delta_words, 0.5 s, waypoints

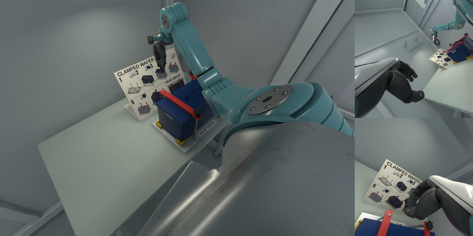R -72 342 625, -1 100 -1, -45 0 89, 28, tips 14 24 124, 21 66 126, 4 67 125. L -370 379 -165, -2 76 64, 9 64 -76, 40, tips 15 -20 124, 22 -74 125, 4 -74 125. Base. Head -54 49. Camera 1415, 0 75 66, 100 0 0

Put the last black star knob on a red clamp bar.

R left 19 down 43 near 8 ccw 17 close 14t503520495i499487496m500494498 L down 1 tipaway 0 open 1t500500500i500500500m500500499 B500500500 E503500
